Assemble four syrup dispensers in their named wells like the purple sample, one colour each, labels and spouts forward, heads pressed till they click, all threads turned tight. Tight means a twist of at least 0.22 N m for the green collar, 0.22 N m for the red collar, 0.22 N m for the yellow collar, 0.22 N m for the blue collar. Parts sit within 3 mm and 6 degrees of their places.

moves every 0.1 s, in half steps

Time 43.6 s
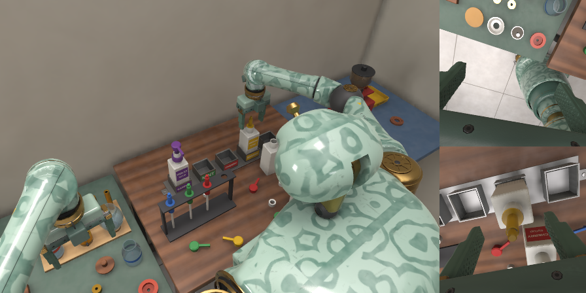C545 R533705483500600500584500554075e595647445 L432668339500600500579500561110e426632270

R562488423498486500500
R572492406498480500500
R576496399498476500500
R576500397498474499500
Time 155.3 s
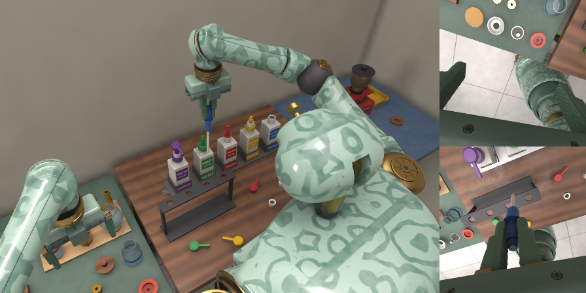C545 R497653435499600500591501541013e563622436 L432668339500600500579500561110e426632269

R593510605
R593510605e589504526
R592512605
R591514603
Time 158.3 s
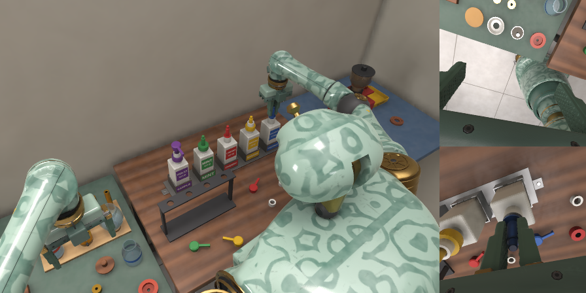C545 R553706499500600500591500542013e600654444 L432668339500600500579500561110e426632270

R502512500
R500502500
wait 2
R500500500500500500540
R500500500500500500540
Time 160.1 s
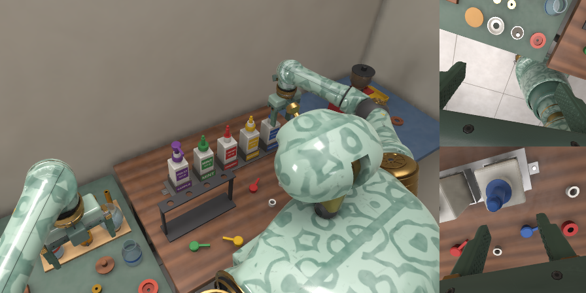C545 R562709488500600501584499555057e614656441 L432668339500600500579500561110e426632270

R596556429498450500500
R607560447498444500500
R613562464498442500500
R616564484498446500500
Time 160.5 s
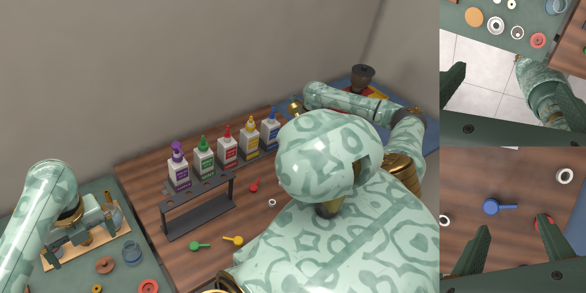C545 R585723478500600500554500584057e637656432 L432668339500600500579500561110e426632270

R612560502500452500500
R585546510500466500500
R552530512500482500500
R525514508500492500500
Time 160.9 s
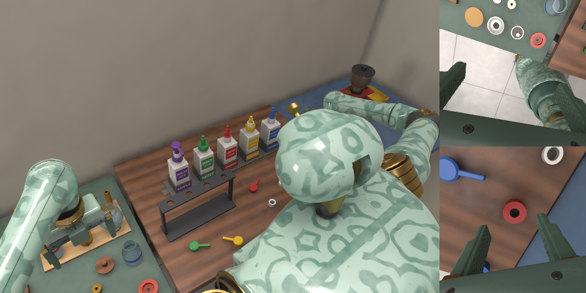C545 R601732481500600500535500594057e644654427 L432668339500600500579500561110e426632270

R509504502
hold
hold
R500516498
R500534498
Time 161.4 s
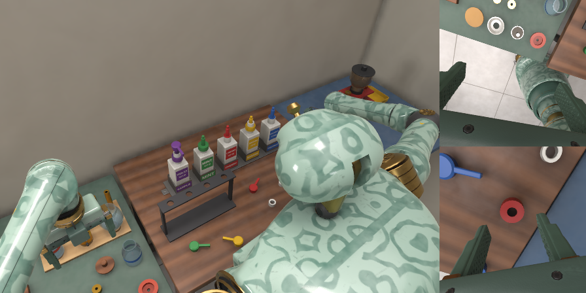C545 R602733480500600500535500594057e644655427 L432668339500600500579500561110e426632270

R500552498
R500560500
R500550500
R500532498
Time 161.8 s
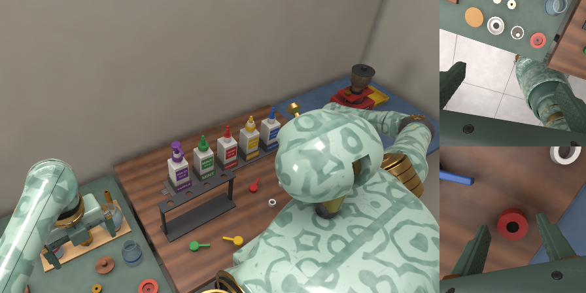C545 R602745480500600499535501594057e641660427 L432668339500600500579500561110e426632270

R500514498
R502504500
hold
hold
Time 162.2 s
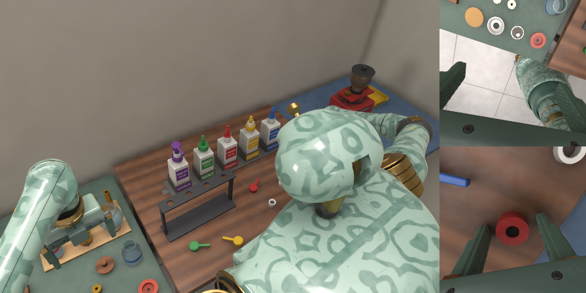C545 R602747480500600500535500594057e641661427 L432668339500600500579500561110e426632270

R500498500500500500474
hold
hold
hold
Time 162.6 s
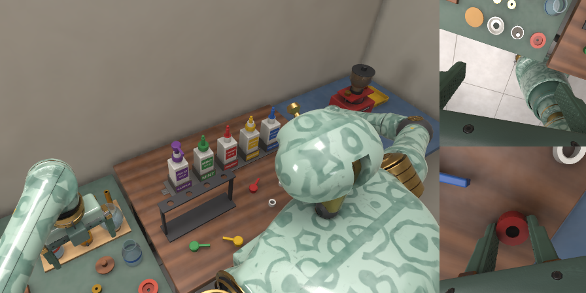C545 R602747480500600500535500594035e641661427 L432668339500600500579500561110e426632270

R498496499
R493482498500496500495
R483462498502488500500
R456438496502462500500
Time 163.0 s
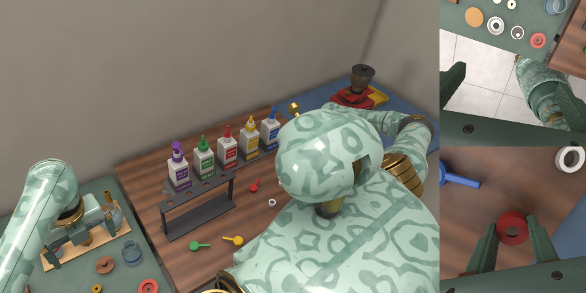C545 R599741480500600501527499596035e641660427 L432668339500600500579500561110e426632270

R429422495500434500500
R414420492500416500500
R412424493500408500500e463498525
R414432492500406498500
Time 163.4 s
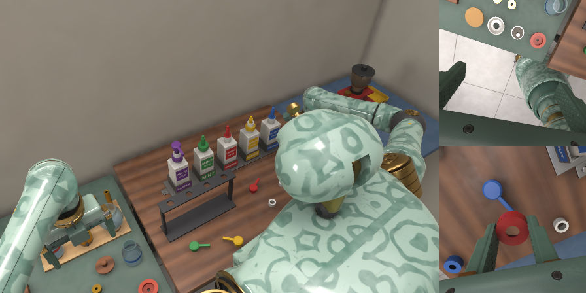C545 R580724479500600500464500593035e636658431 L432668339500600500579500561110e426632270

R418438493500404500500
R420444493500404500500
R422446492500404500500
R422448492500404500500
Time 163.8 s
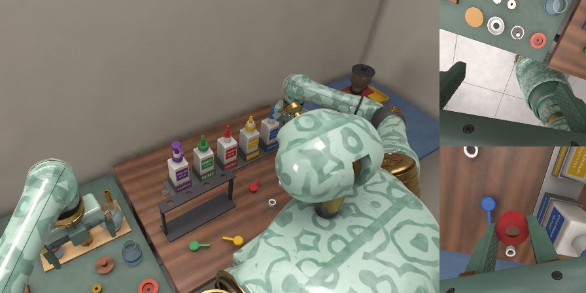C545 R563712477500600500411500545035e625660437 L432668339500600500579500561110e426632270

R422450494500404500500
R422450494500404500500
R420450493500404500500
R416450492500404502500
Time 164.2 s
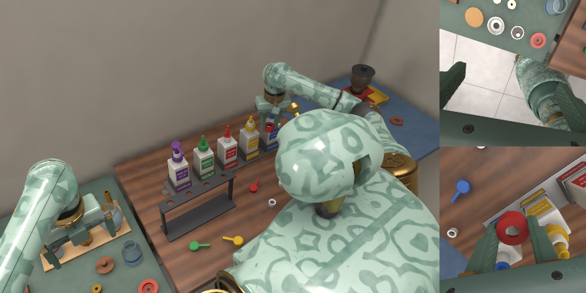C545 R545701476500600499403500474035e610660441 L432668339500600500579500561110e426632270

R412450493502404501500
R407452492502404501500
R401456491500406500500
R395464491500414500500
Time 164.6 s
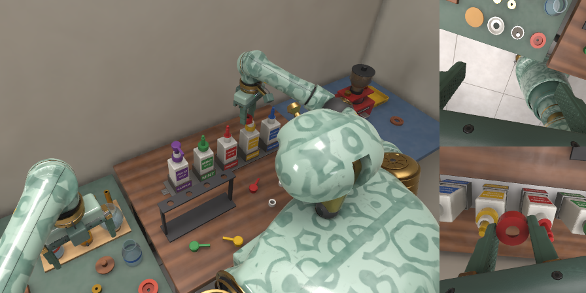C545 R524691474500600499444499417035e589657443 L432668339500600500579500561110e426632270

R397478490502426501500
R428502493502446501500
R464522496502470501500
R490520500500486502500
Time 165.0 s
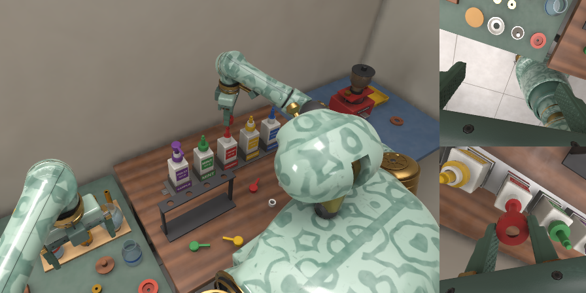C545 R511692473500600500476500403035e572658440 L432668339500600500579500561110e426632270

hold
hold
R500500498
R500502498
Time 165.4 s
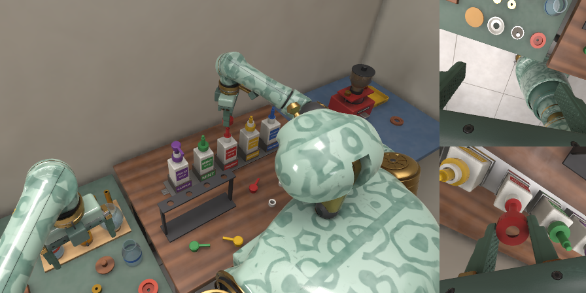C545 R510693473500600500477500403035e572659439 L432668339500600500579500561110e426632270

R501514498
R501528496
R500538498
R500544498
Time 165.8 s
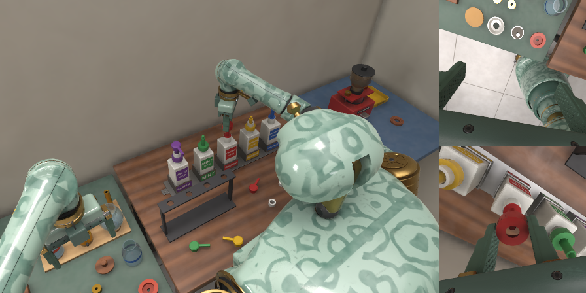C545 R510699472500600500477500403035e572662439 L432668339500600500579500561110e426632270

R500546500
R500546500
R502538500
R502526500502508500500
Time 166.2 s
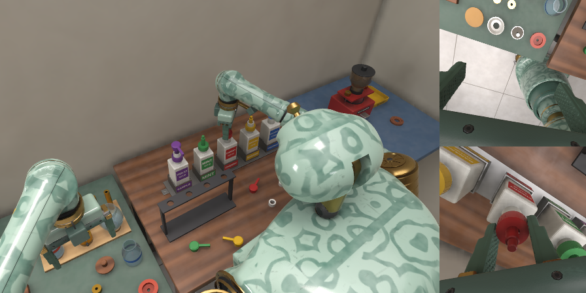C545 R510709472500600500476500403035e572668437 L432668339500600500579500561110e426632270

R502512500500548500500
R500504498498588500500
R500504498498608500500
R500504498498612500500
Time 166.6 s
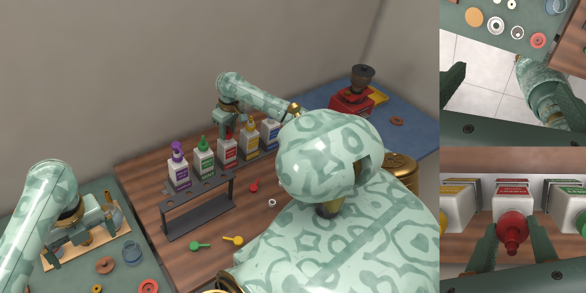C545 R511709473500600501423500437035e573667437 L432668339500600500579500561110e426632270

R500504498498614500500
R499504496498614500500
R499504496498614500500
R499504496498614500500
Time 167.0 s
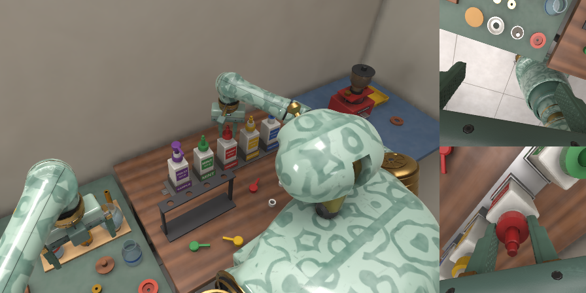C545 R511709473501600501401501516035e574665438 L432668339500600500579500561110e426632270

R499504496499612502500
R499504496497612503500
R497504497497614503500
R497504497498614500500
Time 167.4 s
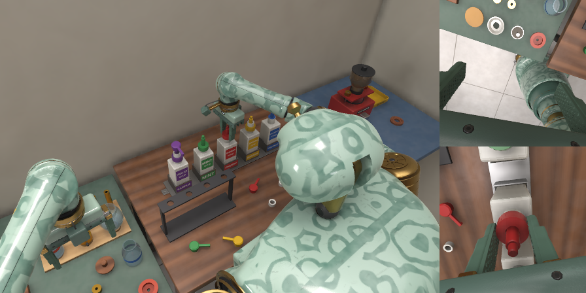C545 R511709472500600500446500584035e574663439 L432668339500600500579500561110e426632270

R497504497498614500500
R497504497499612502500
R499504496499612502500e504500501
R497504497499614502500
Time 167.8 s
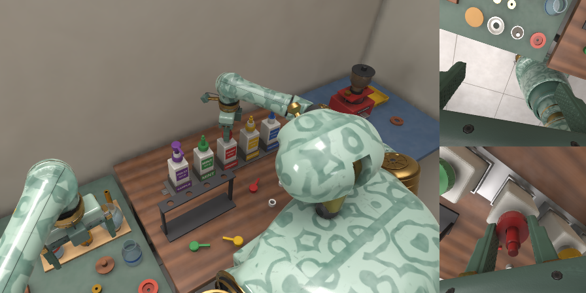C545 R511709472500600501527499596035e575661440 L432668339500600500579500561110e426632270

R497504497498614500500
R498504499497614503500
R498504499497612503500
R497504497499614502500
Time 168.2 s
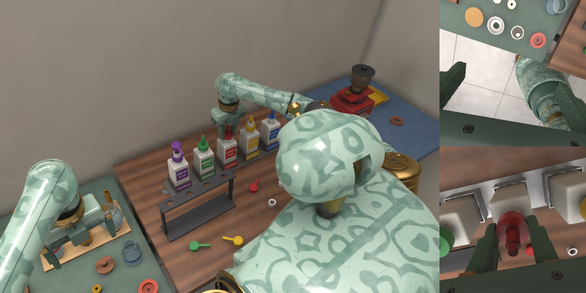C545 R511709472501600501590499544035e575659440 L432668339500600500579500561110e426632270

R497504497499612502500
R497504497497612503500
R498504499497614503500
R498504499499606502500
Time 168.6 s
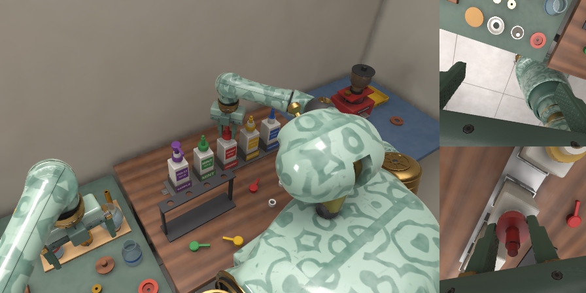C545 R511709472501600501593499463035e576656441 L432668339500600500579500561110e426632270

R498504499499566502500
R498504499499524502500
hold
hold
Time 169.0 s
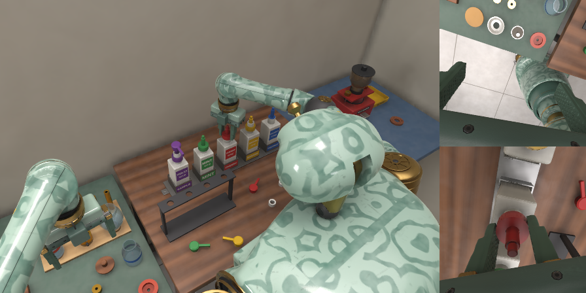C545 R511710472501600500584500446035e576655441 L432668339500600500579500561110e426632270

R498504499499500502515
hold
hold
hold
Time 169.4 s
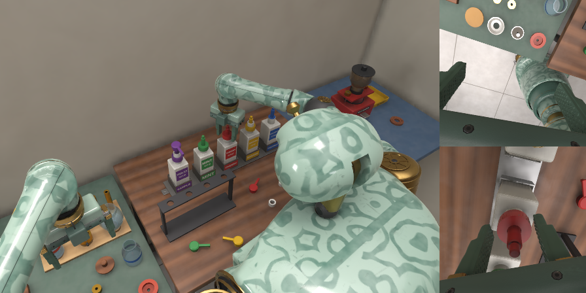C545 R510710472500600500584500446050e576656441 L432668339500600500579500561110e426632269

R502498500500492500500
R502498500500452500500
R502496500502408500500
R502496500502386500500
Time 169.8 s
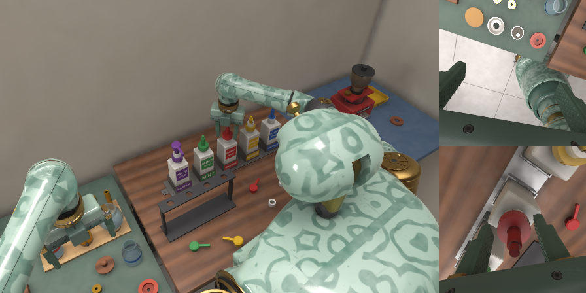C545 R510710472500600500599500489050e576657441 L432668339500600500579500561110e426632269

R501496498500384500500
R500498498500382500500
R500498500500382500500
R502498500500382500500
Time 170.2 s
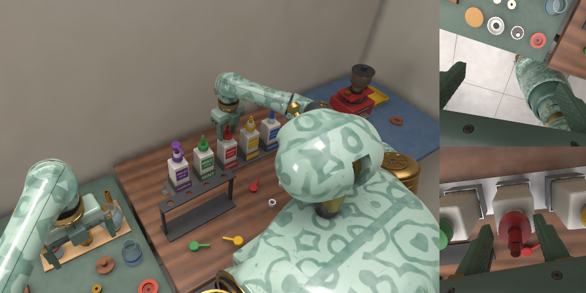C545 R510709472500600500571500570050e575659440 L432668339500600500579500561110e426632270

R502498500500384500500
R500500500502384501500
R500500500502384501500
R500500498500382500500
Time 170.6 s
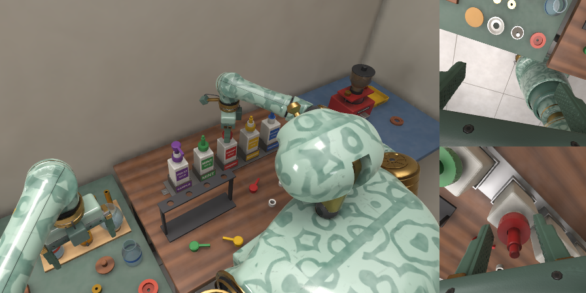C545 R510709472500600500492500600050e575662439 L432668339500600500579500561110e426632270

R500498498502382500500
R502498500502384500500
R502500500502384500500
R500500500500382500500
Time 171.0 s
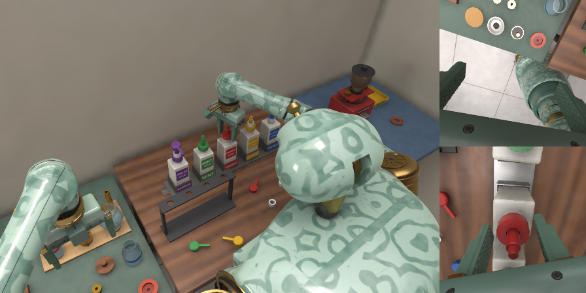C545 R510709472500600500418500557050e574664439 L432668339500600500579500561110e426632270

R500498500500390500500
R500498500500432500500
R502500500502476500500
hold
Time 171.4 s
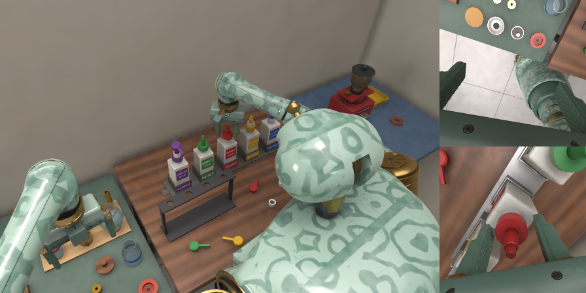C545 R510709472500600500402500518050e573665438 L432668339500600500579500561110e426632270

hold
R500500500500500500481
hold
hold
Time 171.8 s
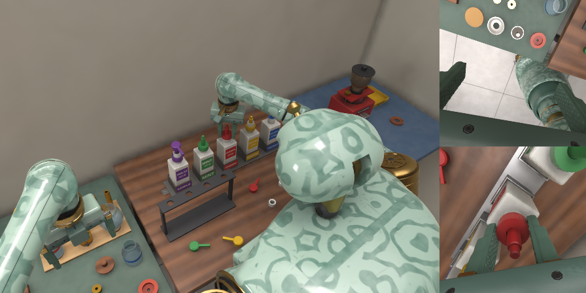C545 R510710472500600500402500518036e573665438 L432668339500600500579500561110e426632270

hold
R501498498500508500494
R501498498500546500500
R500498500499586502500
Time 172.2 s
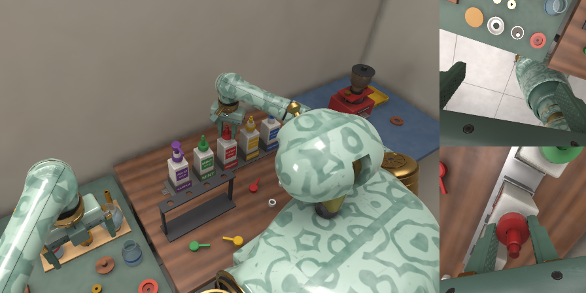C545 R511710472500600501409500541036e574665438 L432668339500600500579500561110e426632270

R500498500499604502500
R500498498498608500500
R500498498498608500500
R500500498498608500500
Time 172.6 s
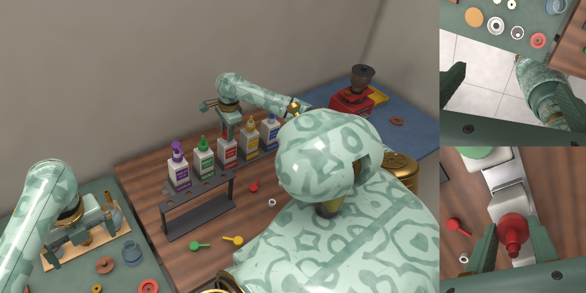C545 R510710472500600501466499594036e575663439 L432668339500600500579500561110e426632270

R501500498498608500500
R501498498498608500500
R501498498498610500500
R500498498498608500500
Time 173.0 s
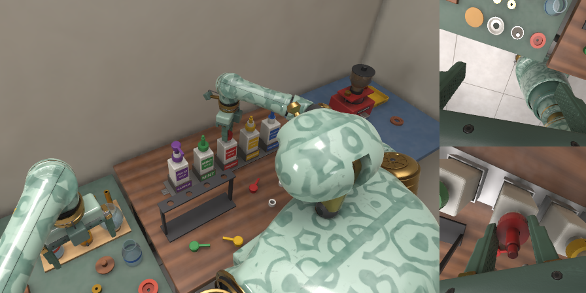C545 R511710472500600501546499589036e576661440 L432668339500600500579500561110e426632270

R500498498496608501500
R499498496496608501500
R499500496499608502500
R500498498499610502500
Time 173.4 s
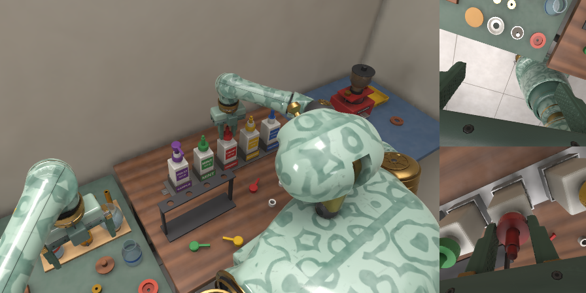C545 R511710472501600501596499528036e576658441 L432668339500600500579500561110e426632270

R500498498499608502500
R498500499499608502500
R498500499499608502500
R500500500500602502500
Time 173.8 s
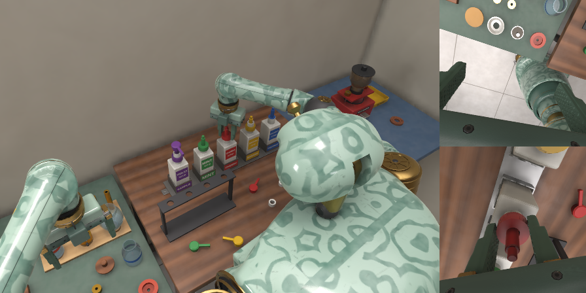C545 R510710472501600500586499449036e575655441 L432668339500600500579500561110e426632270

R500500500500564502500
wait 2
R500500500500500500500
hold
R500500500500500500514
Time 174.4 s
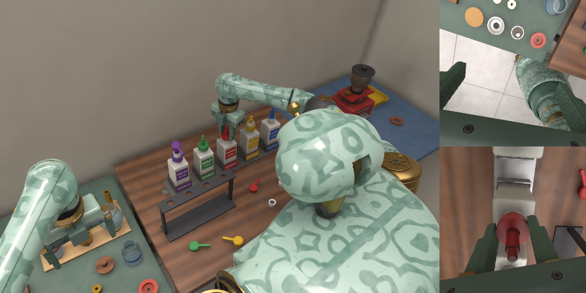C545 R510710472500600500575500434036e576654441 L432668339500600500579500561110e426632269

hold
hold
hold
R501498498500492500500
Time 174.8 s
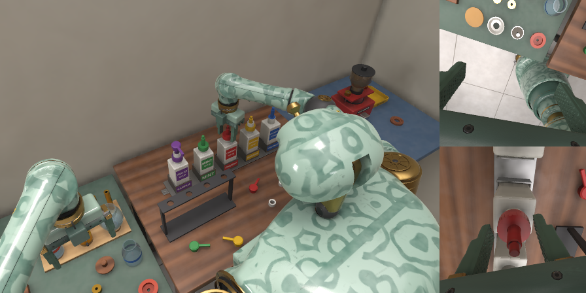C545 R510710472500600500575500434050e576655441 L432668339500600500579500561110e426632269

R501498498500452500500
R502498500500408502500
R500500500500386502500
R502500500502382500500
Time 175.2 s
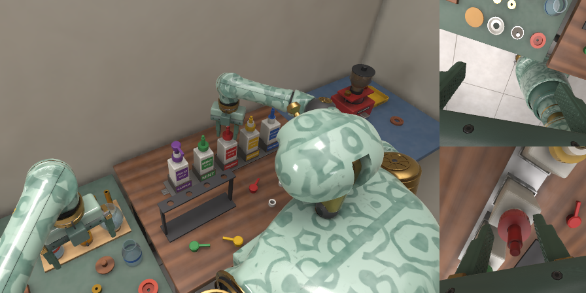C545 R510710472500600500599500486050e576657441 L432668339500600500579500561110e426632270

R500500500502382500500
R500498500502384500500
R500500500500384500500
R502498500500382500500
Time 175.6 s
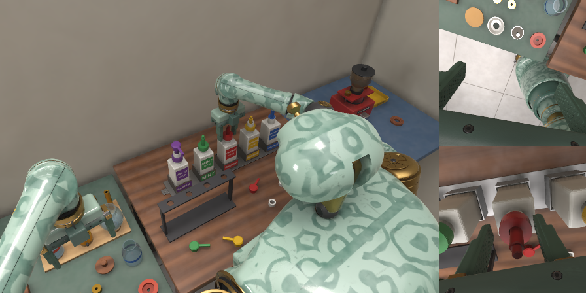C545 R510710472500600500574500567050e575659440 L432668339500600500579500561110e426632270

R502498500500382500500
R500500500502382500500
R500500498502384500500
R500500498500384500500
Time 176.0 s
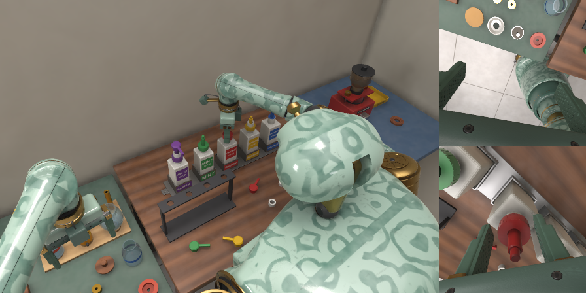C545 R510710472500600500495500600050e575662439 L432668339500600500579500561110e426632270

R502498500500382500500
R502498500502382501500
R500500500502384501500
R500500500500390500500
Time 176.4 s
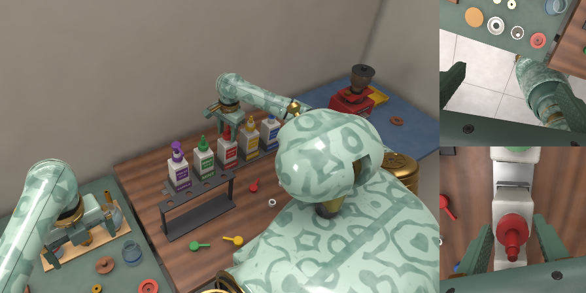C545 R511710472500600500419500559050e574664438 L432668339500600500579500561110e426632270

R500498500500432500500
R502498500500476500500
hold
hold
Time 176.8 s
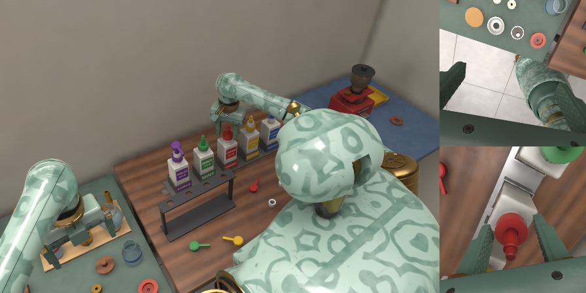C545 R511710472500600499405500532050e574665438 L432668339500600500579500561110e426632270

R500500500502500500481
hold
hold
hold
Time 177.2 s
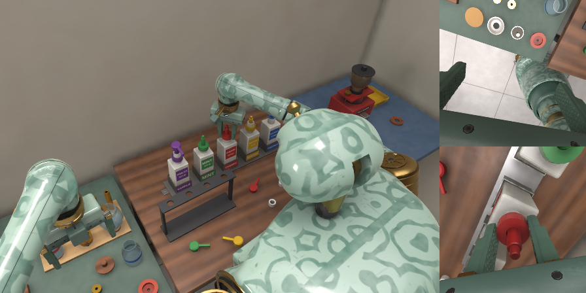C545 R510710472500600500405500532036e574665438 L432668339500600500579500561110e426632270

R500498498498508500500
R500500498498546500493
R500500498500586500504
R502500500500604500500
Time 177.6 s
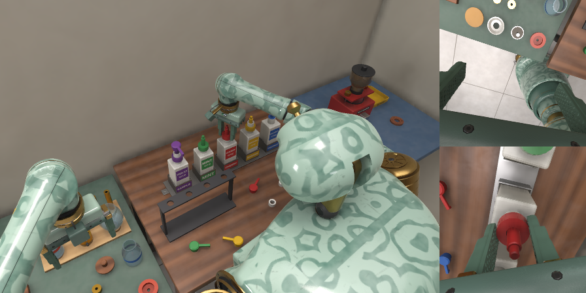C545 R510710472500600500421500561036e574664439 L432668339500600500579500561110e426632270

R502500500498608500500
R501500498498610500500
R501500498498610500500
R500500498498608500500
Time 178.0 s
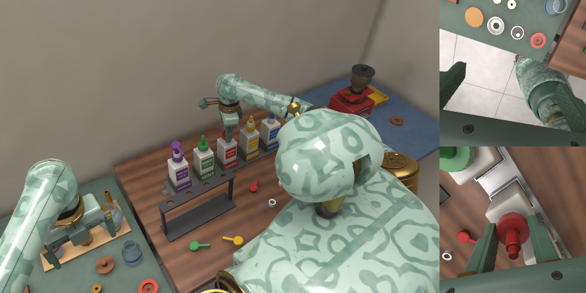C545 R511710472500600501491499600036e575662439 L432668339500600500579500561110e426632270

R500498498496608501500
R500498498496608501500
R499500496496608501500
R499500496498608500500
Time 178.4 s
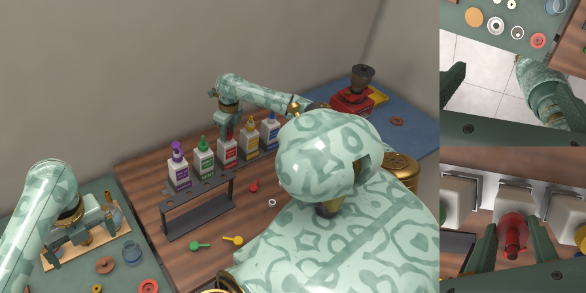C545 R511710473501600501566499575036e575660440 L432668339500600500579500561110e426632270

R499500496498608500500
R500500498499608502500
R500500498499608502500
R498500499499608502500
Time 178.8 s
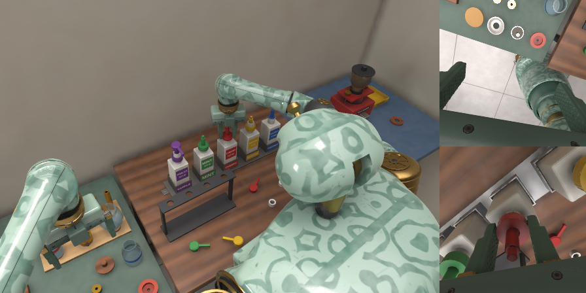C545 R511710472501600501600498504036e575657441 L432668339500600500579500561110e426632270

R498500499499610502500
R498500499499608504500
R500500498501600504500
R500500498500564502500
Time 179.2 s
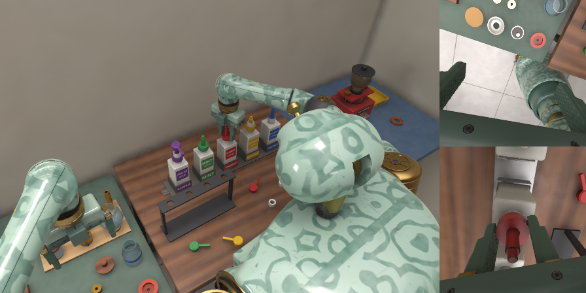C545 R511710472501600500572500431036e576654441 L432668339500600500579500561110e426632269

hold
hold
hold
R500500500500500502514
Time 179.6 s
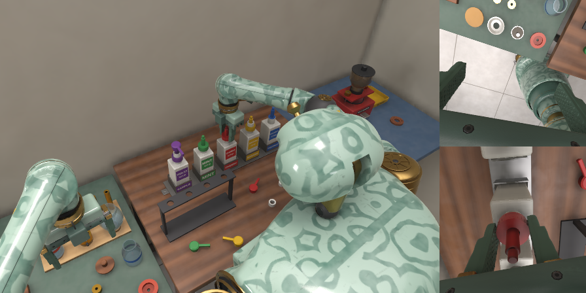C545 R511710472500600500565500424036e576654442 L432668339500600500579500561110e426632269

hold
R500500500500500500500
hold
R500498500500474500500
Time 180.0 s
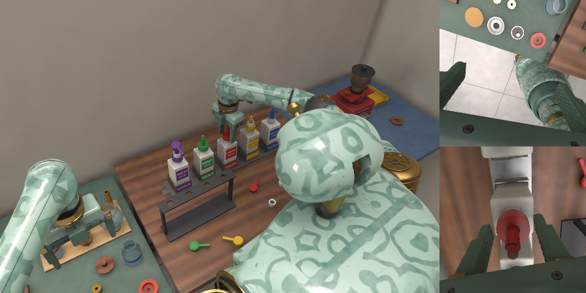C545 R510710472500600500565500424050e576654442 L432668339500600500579500561110e426632269

R502498500500428500500
R502498500500396500500
R500498500500386502500
R500500500500384502500
